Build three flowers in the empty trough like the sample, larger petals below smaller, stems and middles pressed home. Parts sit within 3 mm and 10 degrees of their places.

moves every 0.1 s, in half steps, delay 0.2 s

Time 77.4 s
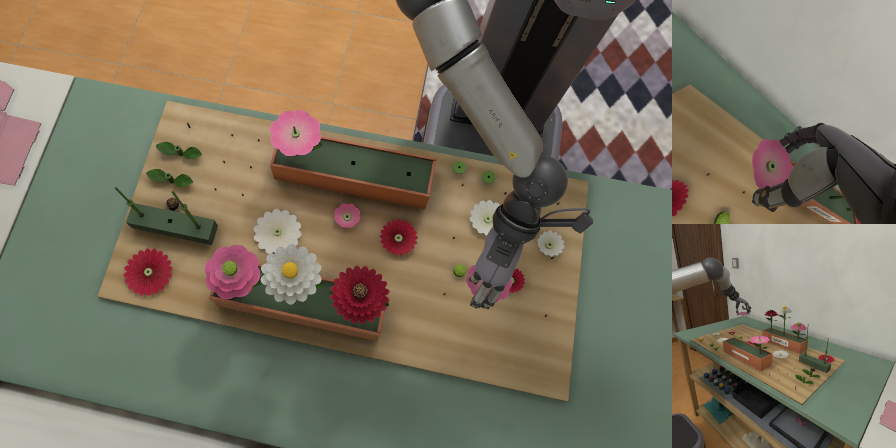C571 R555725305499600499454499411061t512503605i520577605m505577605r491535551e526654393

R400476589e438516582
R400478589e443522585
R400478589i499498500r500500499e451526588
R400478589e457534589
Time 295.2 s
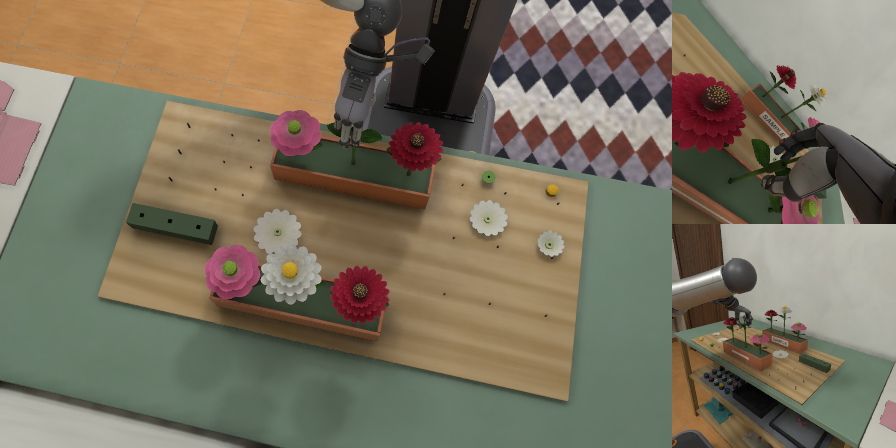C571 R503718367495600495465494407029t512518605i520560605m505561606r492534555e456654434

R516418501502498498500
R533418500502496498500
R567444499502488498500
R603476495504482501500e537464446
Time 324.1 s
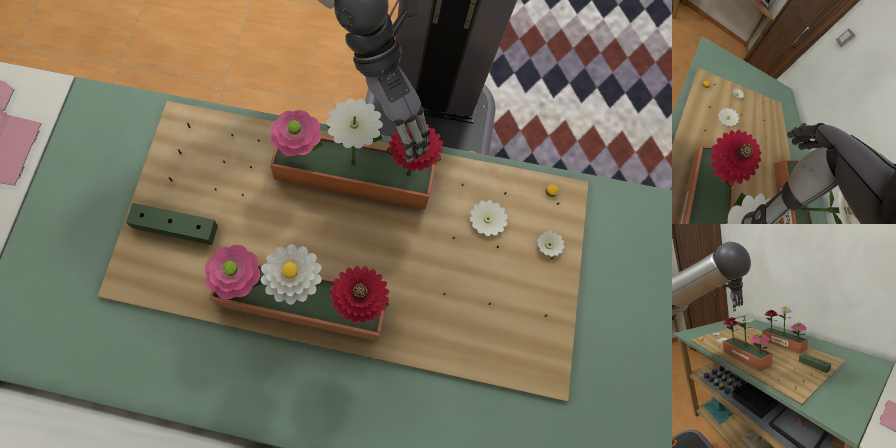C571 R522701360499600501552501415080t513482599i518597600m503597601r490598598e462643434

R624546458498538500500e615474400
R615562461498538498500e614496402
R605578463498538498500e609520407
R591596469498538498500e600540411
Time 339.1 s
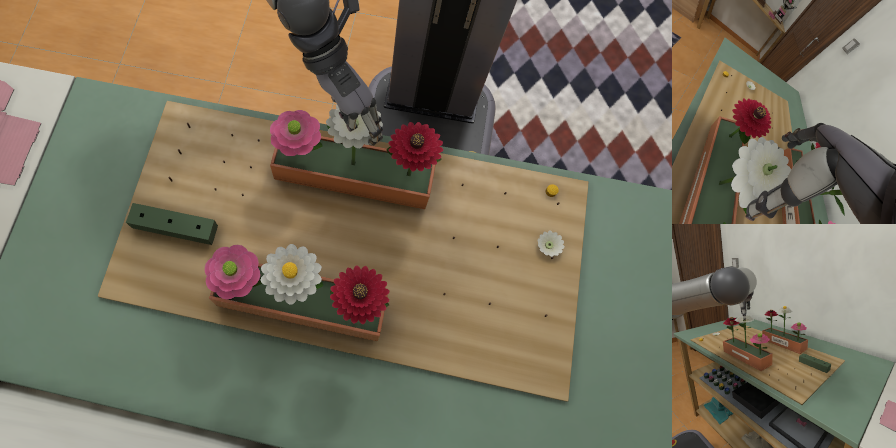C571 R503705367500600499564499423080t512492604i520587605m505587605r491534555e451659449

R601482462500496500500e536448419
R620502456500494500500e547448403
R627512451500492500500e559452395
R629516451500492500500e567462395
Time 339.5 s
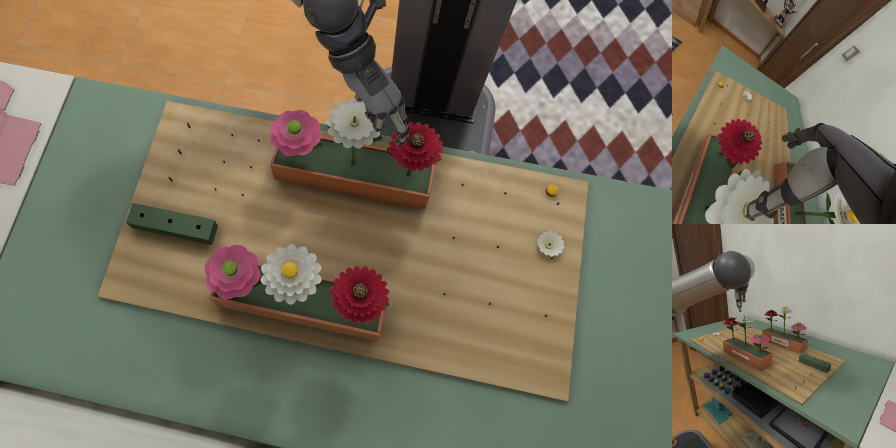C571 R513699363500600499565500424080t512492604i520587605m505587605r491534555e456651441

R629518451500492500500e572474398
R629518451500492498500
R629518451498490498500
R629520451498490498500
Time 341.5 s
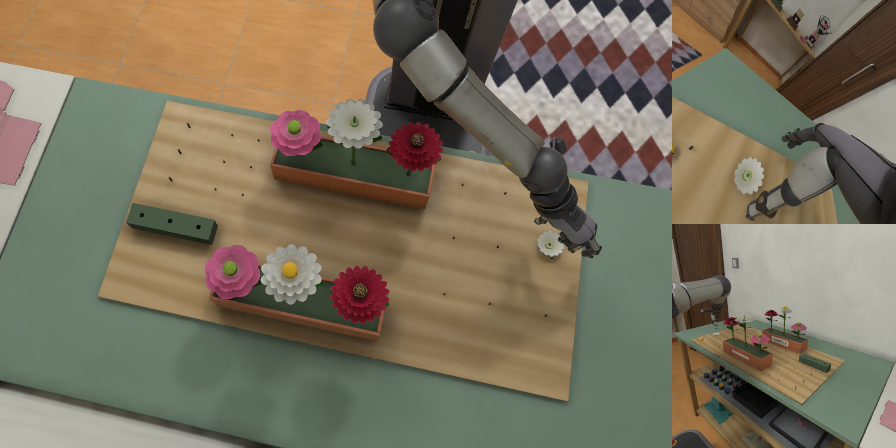C571 R594747330500600500582500443080t512492604i520587605m505587605r491534555e523671385

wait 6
R501502504
hold
hold
hold
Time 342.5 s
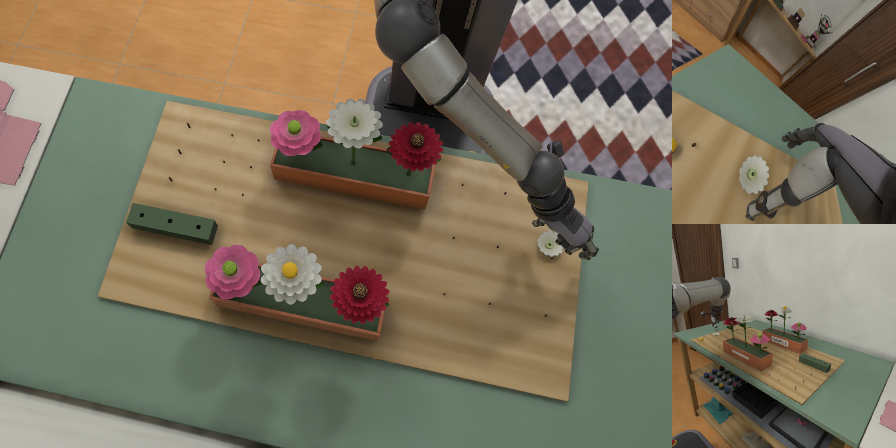C571 R594750330500600500582500443080t512492604i520587605m505587605r491534555e524673385

R501512506t500507500i500492500m500494500
R499526508i500490500
R499542508498500498500t500506500i500497499m500494500
R501548506t500504500i500497499m500494500
R503544507t500506500i500498500m500497500
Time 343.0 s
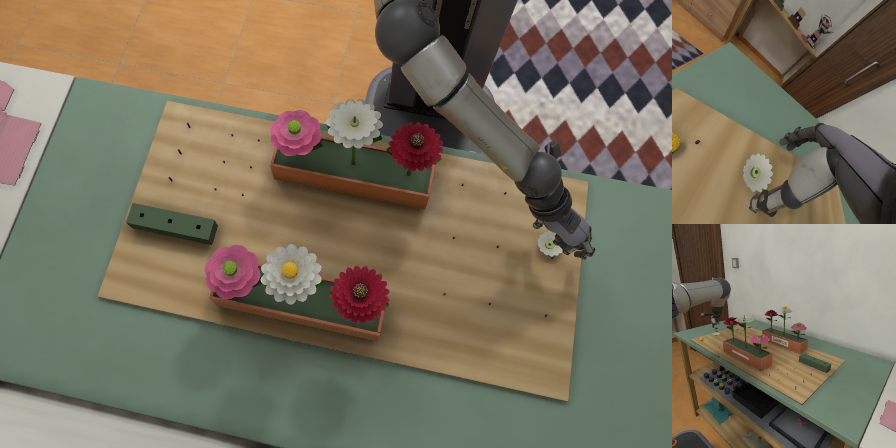C571 R594751331500600500582500443070t512498604i520579606m505582605r491534555e524674385

R503536505t500502500m500497500
R503522505
R503512505
hold
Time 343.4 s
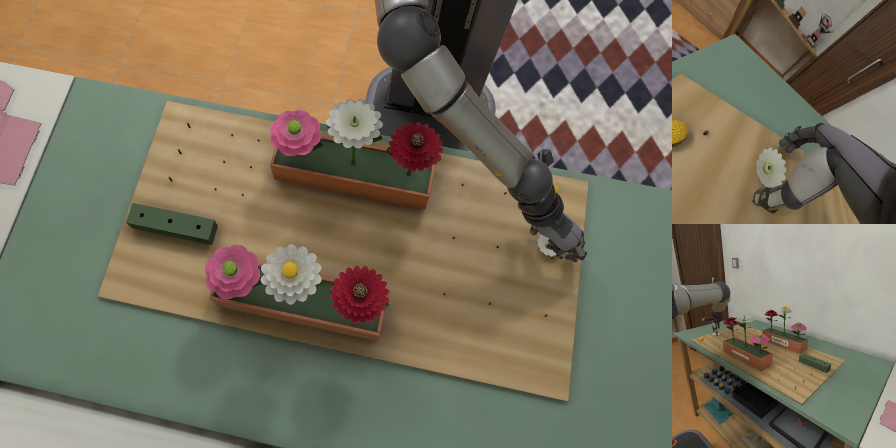C571 R594759331501600499582499442061t512503604i520577605m505577605r491534555e525678385

hold
R501502504
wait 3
Rt500505500i500495500m500496500
Rt500506500i500494500m500495500
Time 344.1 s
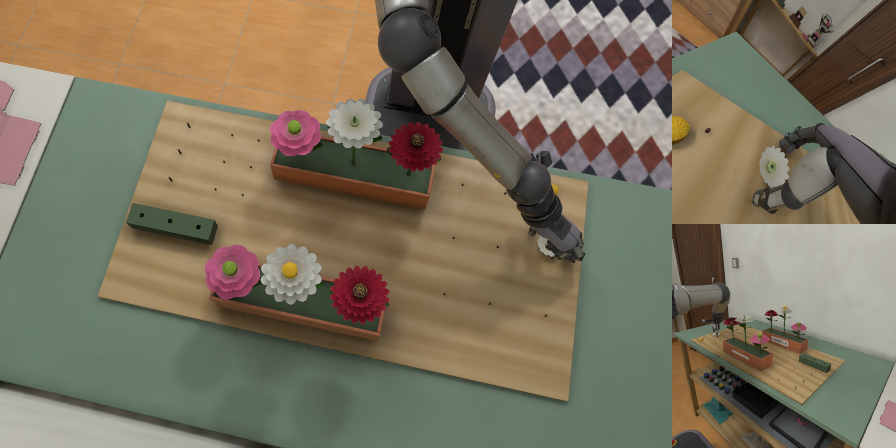C571 R594760331501600499582499443061t512502604i520576605m505576605r491534555e525679385

Rt500506500i500495500m500495500
Rt500505500i500495500m500495500
Rt500505500i500495500m500495500
Rt500505500i500495500m500495500
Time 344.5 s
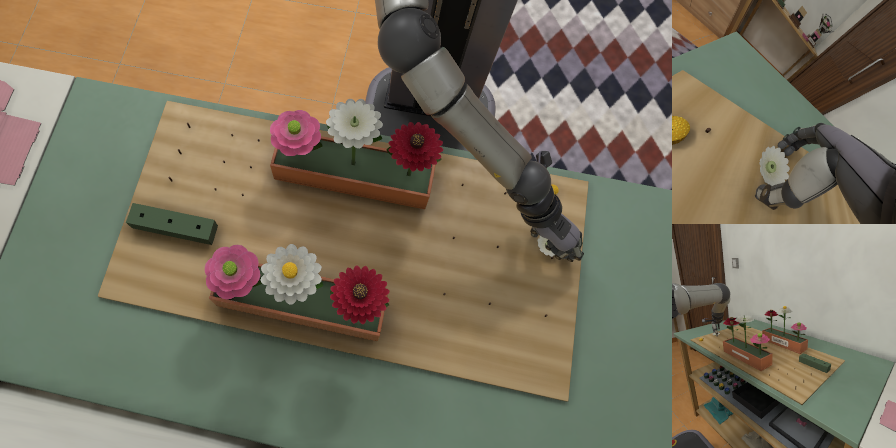C571 R594760331501600499582499443050t512508604i520571605m505571605r491534555e525679385

Rt500499500i500498500m500495500
Rt500502500m500499500
R503500505t500505500r500500498
Rt501507500i500498500
R503498505t501505500m500499500r500500497
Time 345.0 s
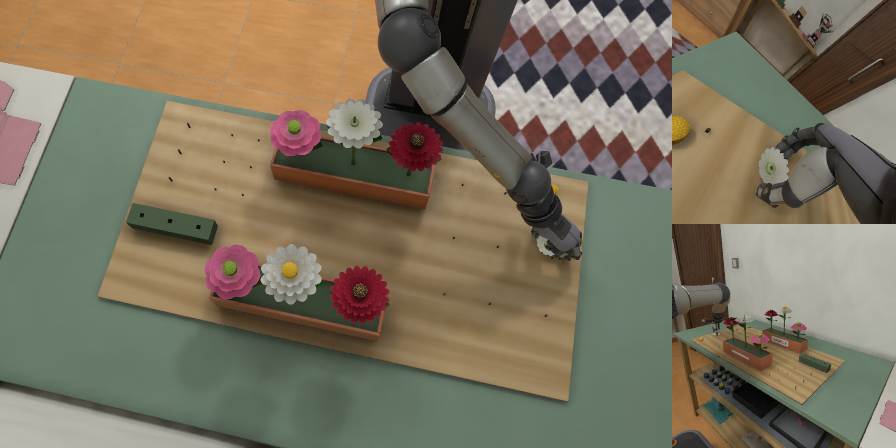C571 R594760331501600499582499443045t512509604i520567605m505567605r491534555e525679385

R503490505i500497500m500498500
R503478505t500504500m500497500r500501498
R501464504
R499454506
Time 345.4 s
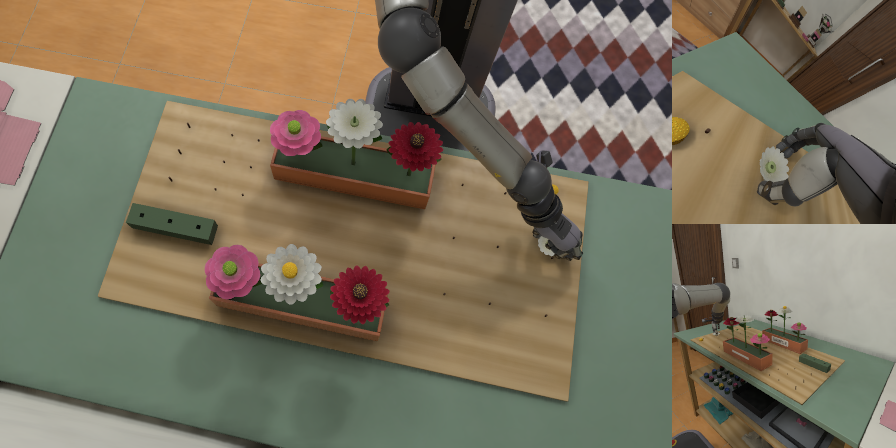C571 R594760331501600499582499443043t513512605i520567605m505567605r491534552e525679385

R495442507e464472499
R488432510e455466500
R477420512
R466412516t500505499i499497499
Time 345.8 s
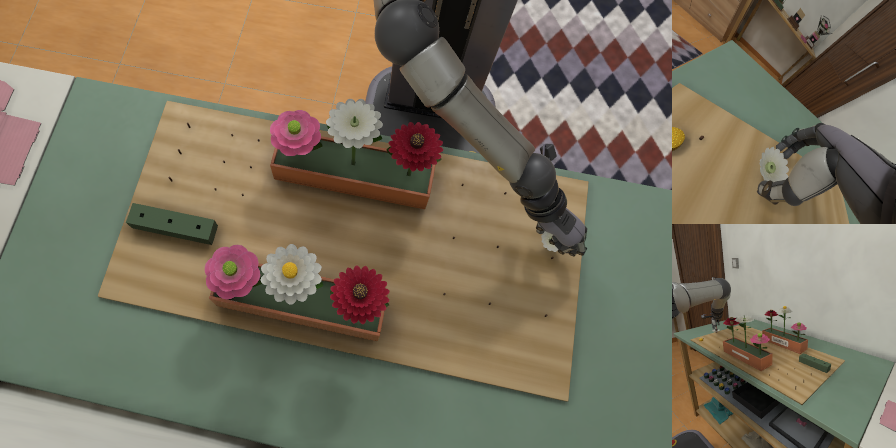C571 R593754331501600499582499443042t513512605i520566605m505567605r491535551e523673385

R451408523
R438406529502500502500
R422406534
R411412538e386456542
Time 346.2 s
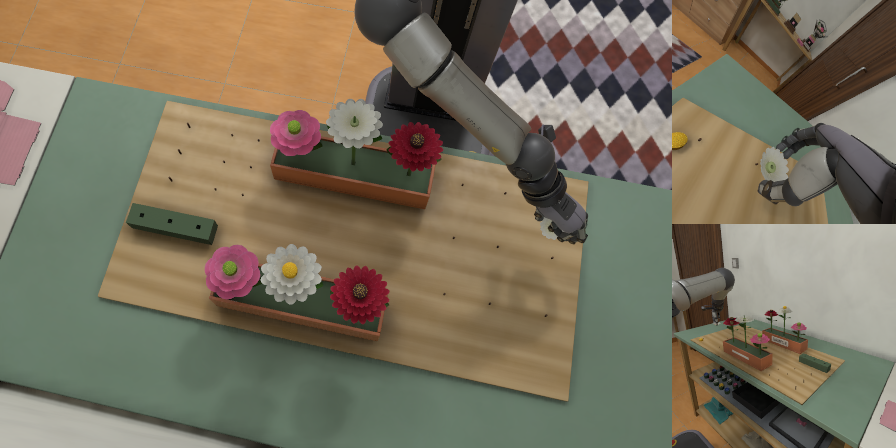C571 R587738333501600499582498442040t513513604i520566605m505566605r491535551e515662387

R405418541
R398424542
R394432543
R392436545
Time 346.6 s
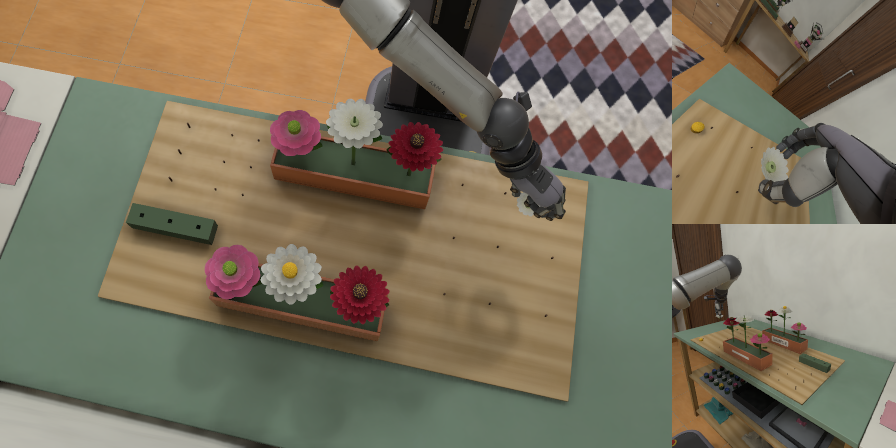C571 R572722338500600499582499442040t513513604i520565605m505566605r491535551e500650393

R389442546i500497500m500497499e384510576
R387444546e389520581
R386446545e396526584
R386446543e408528588
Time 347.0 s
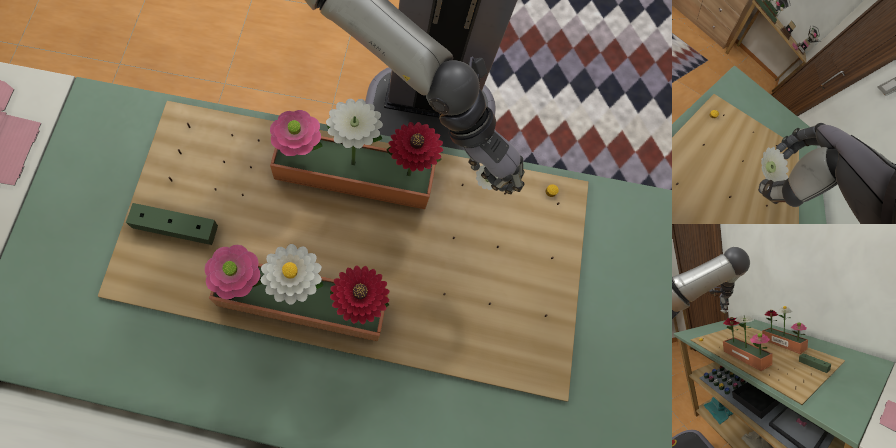C571 R553710345501600499582499442039t513514604i520565605m505566605r491535551e482645405

R386446543e418532590
R386448545e428536590
R386448545e437540588
R390448542
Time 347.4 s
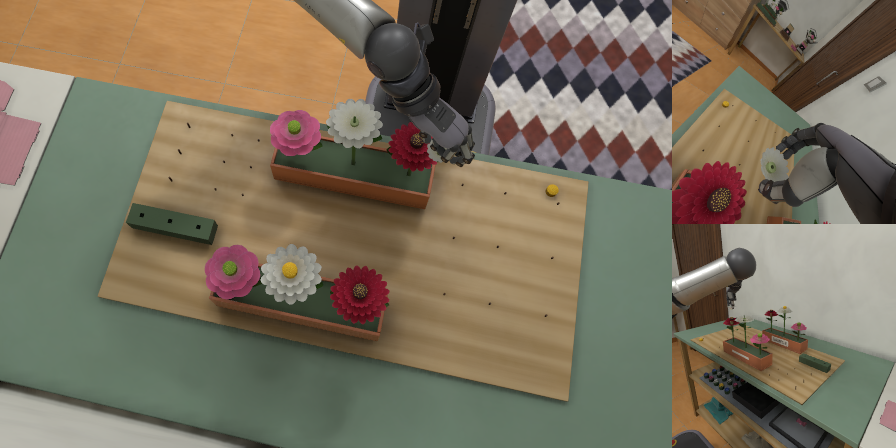C571 R533701352500600499582499442038t513514604i520564605m505565605r491535551e466648420

R401456538
R416464533
R436478528
R450492525
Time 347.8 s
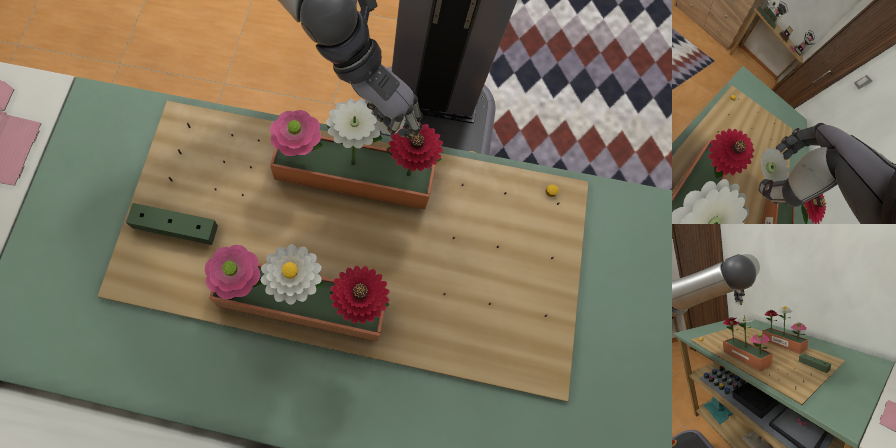C571 R514692359501600499582499442038t513514604i520564605m505565605r491535551e456653435

R470504517
R489510506
R500510500
hold
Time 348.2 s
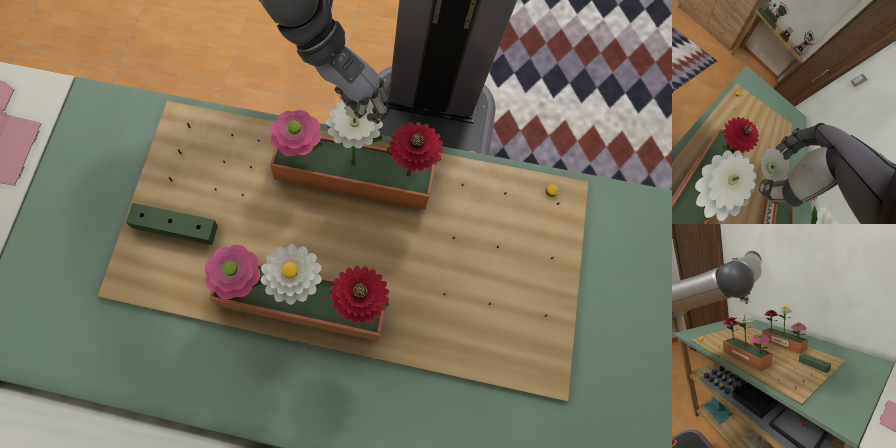C571 R504689363500600499582499442038t513514604i520564605m505565605r491535551e453656442

R504504499
hold
hold
R504502503
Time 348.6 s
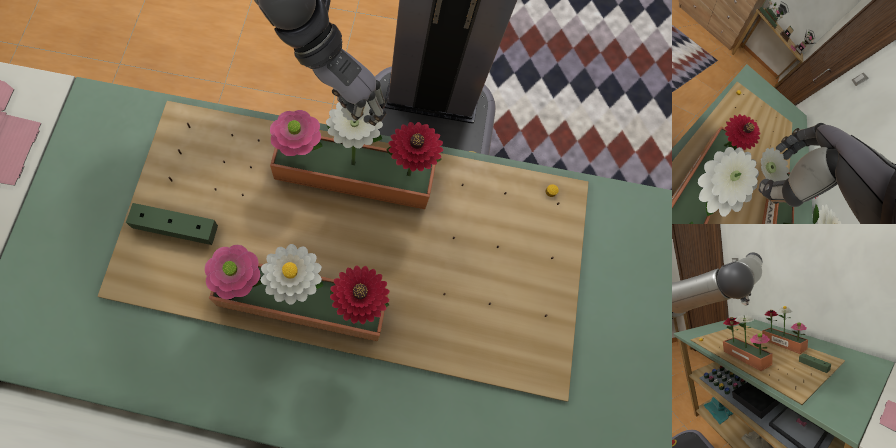C571 R503690363500600500582500442038t513514604i520564605m505564605r491535551e453656442

hold
Rt499504500
hold
hold
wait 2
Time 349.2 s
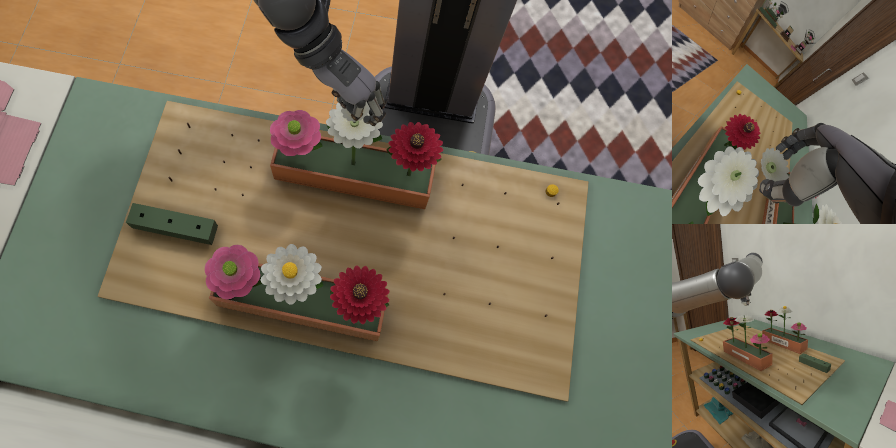C571 R503691363500600500582500442037t512514604i520564605m505564605r491535551e453656442

R506500501
hold
hold
hold
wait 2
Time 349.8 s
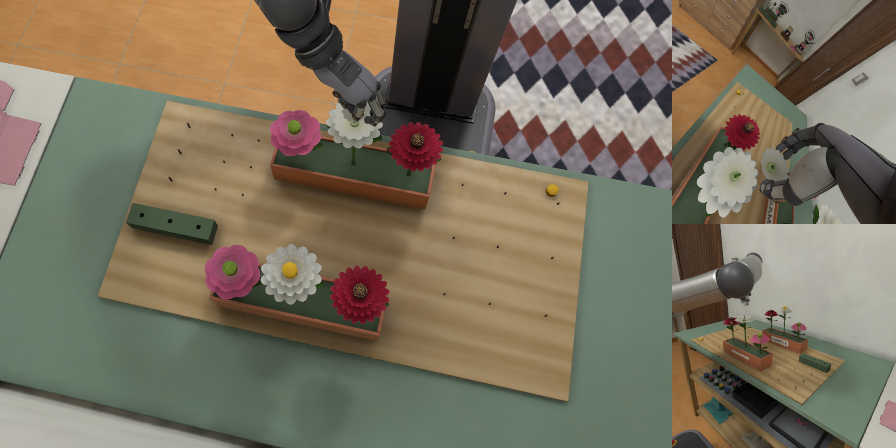C571 R503690363500600500582500442037t511515604i520564605m505564605r491535551e453656441

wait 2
R504512513
R501526525
R501546529t501504500i500497500m500498500
R501556527
R503550517
R502534509
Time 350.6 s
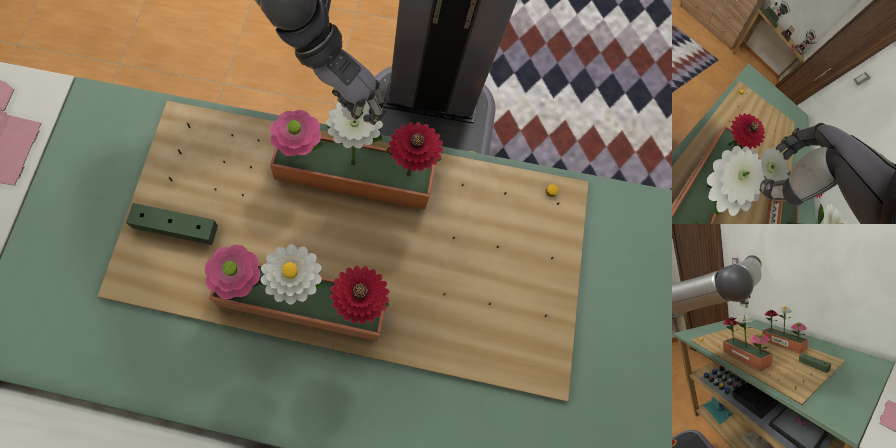C571 R503694365500600500582500442037t512515604i520564605m505564605r491535551e452659444

R505518505
R505510505
R503506505
R500504502
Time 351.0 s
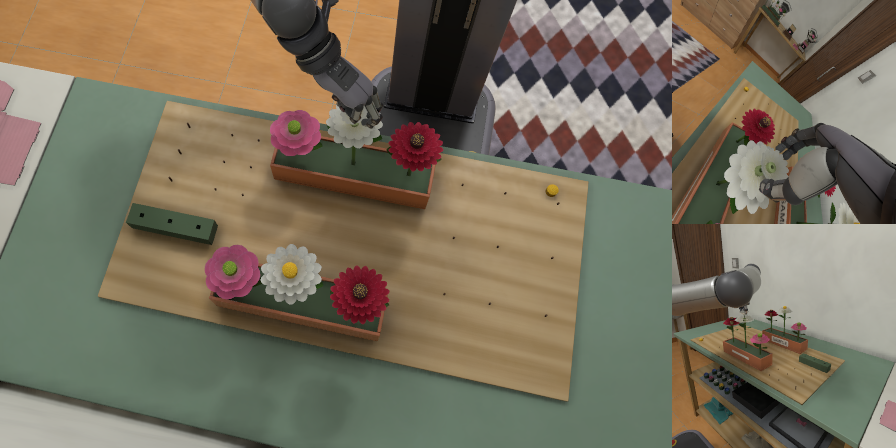C571 R503700367500600500582500442036t512515605i520563605m505564605r491535551e451661446

R502504498
R507502497
R508502501
hold
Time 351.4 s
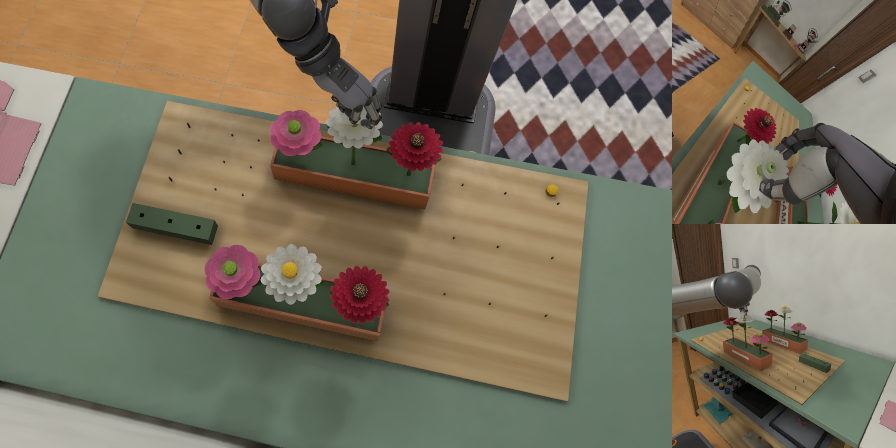C571 R503701367500600500582500442036t512515605i520563605m505564605r491535551e451662446

R503502505
R500502502
R502502500
R506504499
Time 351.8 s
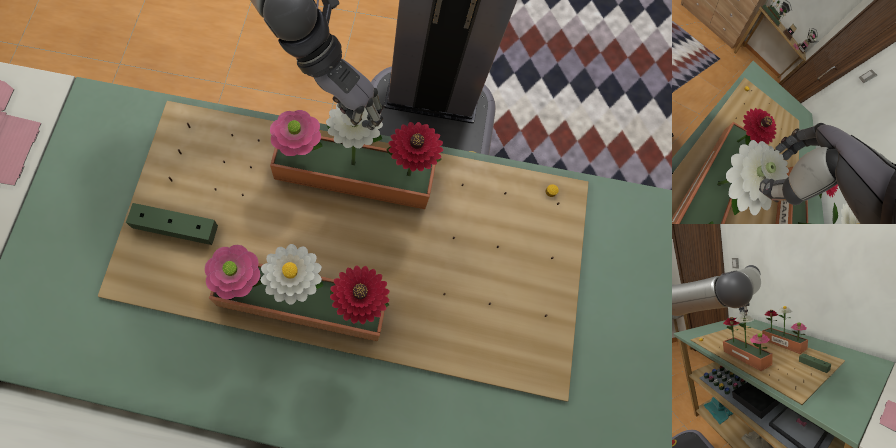C571 R503702367500600500582500442036t512515605i520563605m505564605r491535551e451661446

R506508501
R506512503
R503514505
R503516505
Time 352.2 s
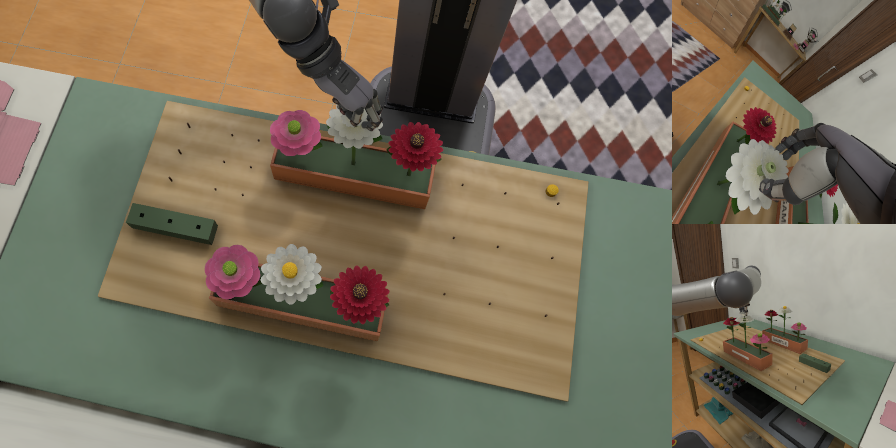C571 R503702367500600500582500442036t512515605i520563605m505564605r491535551e451661445

R504514503
hold
R504504503
hold
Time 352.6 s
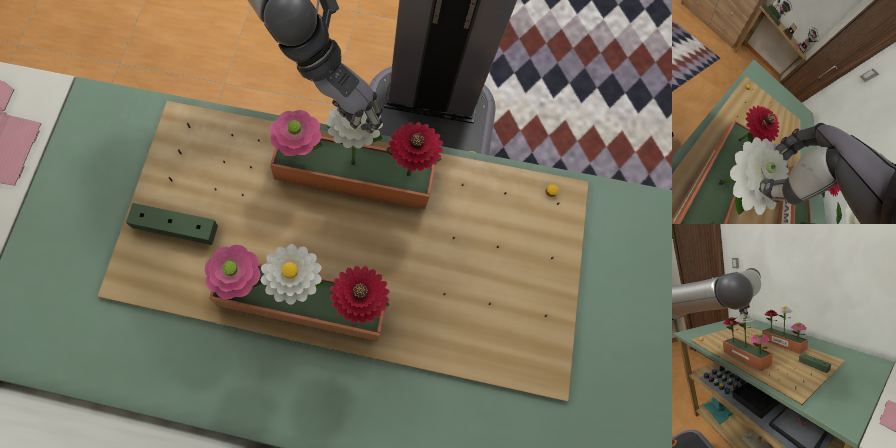C571 R503704367500600500582500442036t512515605i520563605m505564605r491535551e451662446

hold
Rt501502500i500499500m500499500
Rt500499500i500499500m500499500
Rt500498500i500502500m500502500
Rt500497500i500503500m500503500
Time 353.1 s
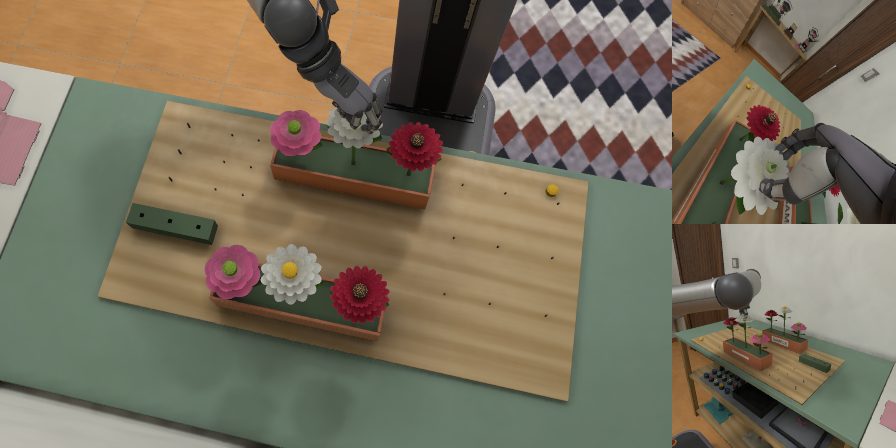C571 R503705367500600500582500442036t512515605i520563605m505564605r491535551e451662446

Rt500496500i500504500m500505500
Rt500492500i500508500m500508500r500500501
Rt500491500i500509500m500508500r500499503
Rr500499503
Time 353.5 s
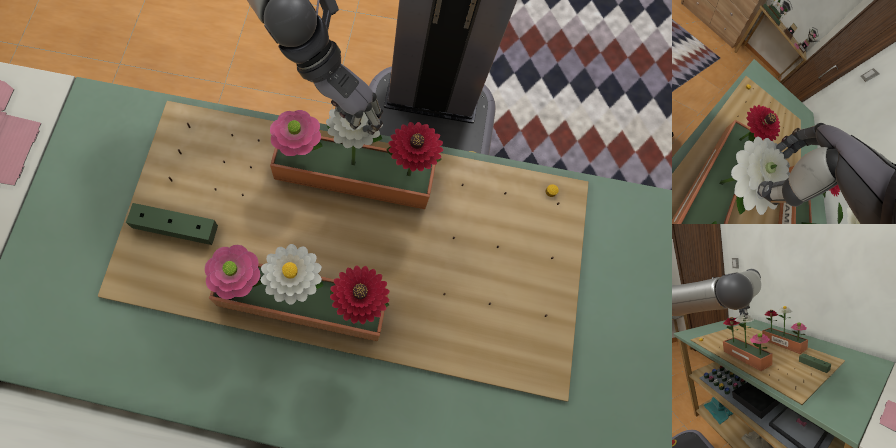C571 R503705367500600500582500442044t512511605i520567605m505568605r491535551e451662446

Rt501497500m500503500r500499503
hold
R504490503
R506472503
R510448502500498500500
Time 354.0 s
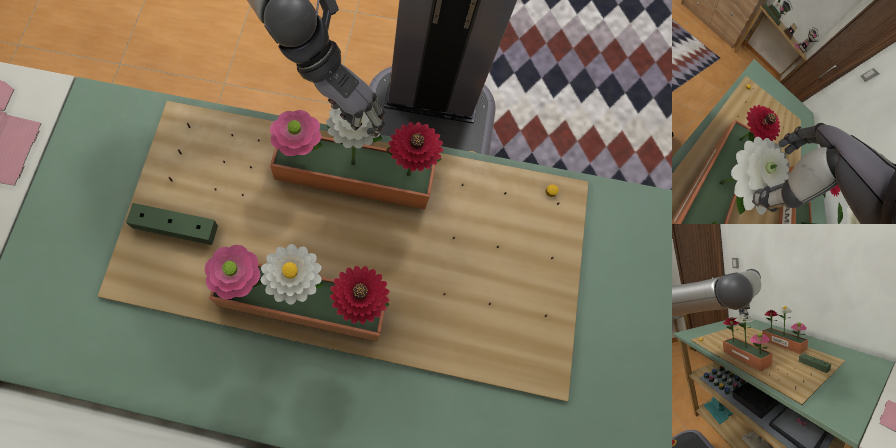C571 R503705367500600500582500442059t513503605i520575605m505575605r491534555e451662446

R520426500500494502500e507482483
R545422496500492502500
R579440493500490500500
R608472490500488500500
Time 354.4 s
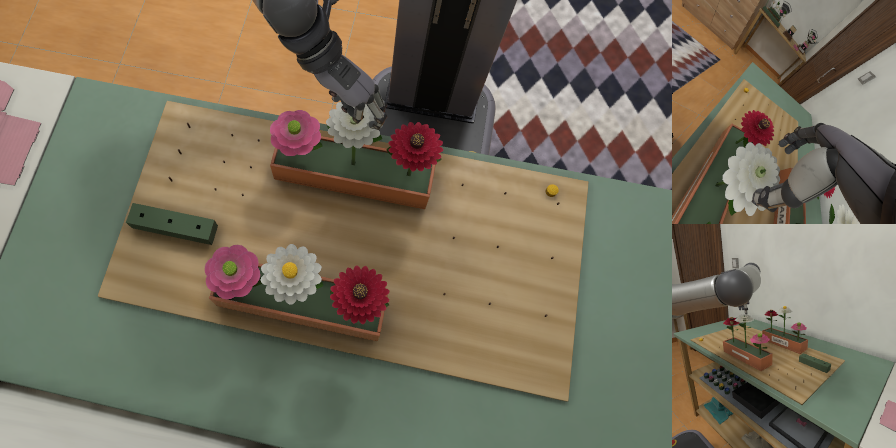C571 R504698367500600500582500443059t513503605i520575605m505575605r491533555e452660445

R622510489500486500500
R624540489500484500500
R620560490500482500500
R616570489500482500500e538502416
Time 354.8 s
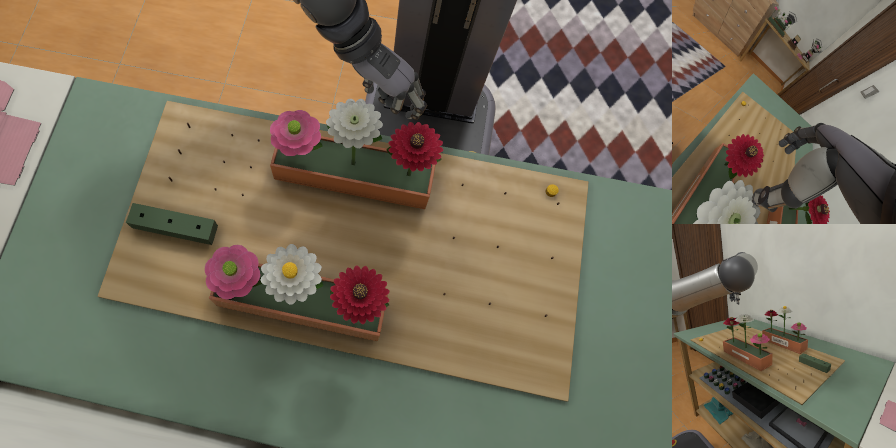C571 R519691365499600500586500449059t513503605i520575605m505575605r491533555e456652436

R614576491500480500500
R614578491500480498500
R612580491498480498500
R610582490498482500500
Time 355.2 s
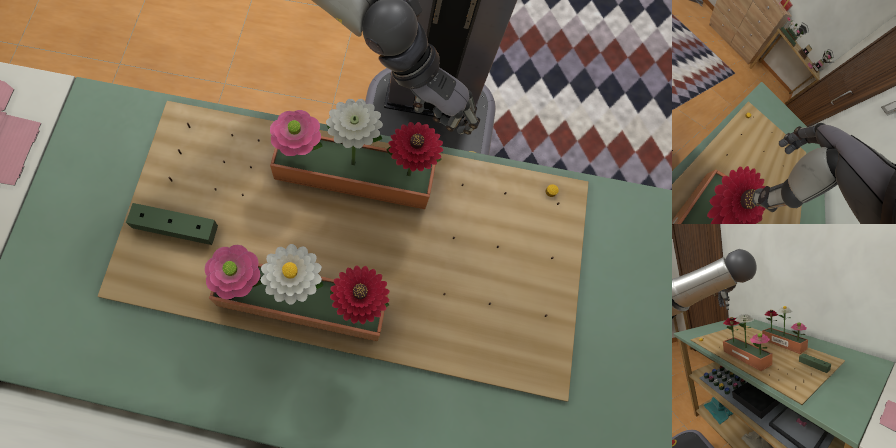C571 R536700364499600500590501457059t513503605i520575605m505575605r491533555e465648421

R609582492498482500500
R609582492498480500500e568546419
R609580492500480500500
R610580490500482500500
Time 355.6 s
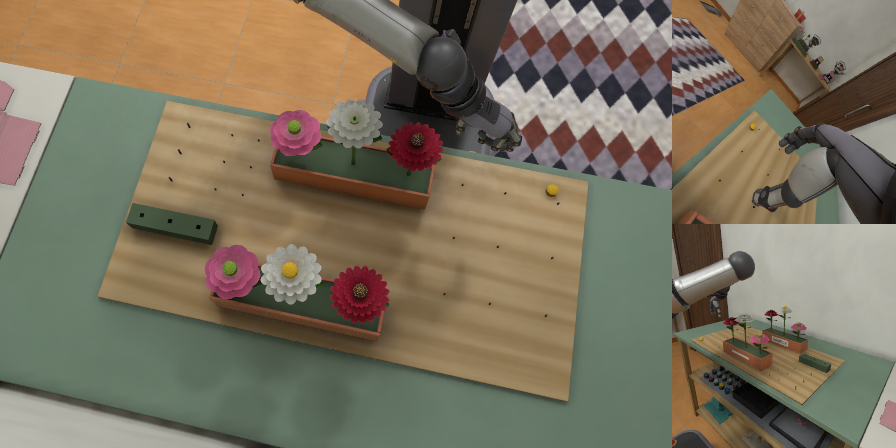C571 R557716361499600500595501469059t513503605i520575605m505575605r491533555e478649406

R610580490498484500500
R609582492498484500500
R609582492498486498500
R603580491500488498500e576584464
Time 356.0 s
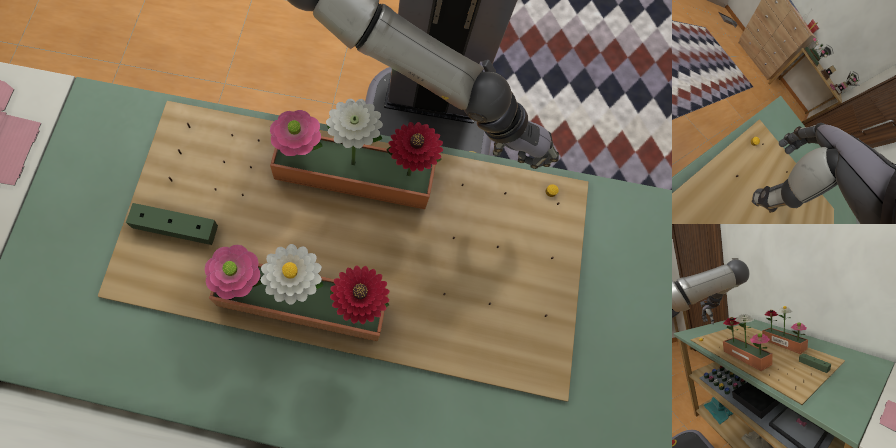C571 R575729359499600500598501480059t513503605i520575605m505575605r491533555e494656393

R593576493500490500500e570586473
R572566495498492500500
R547552499498494500500
R524536501
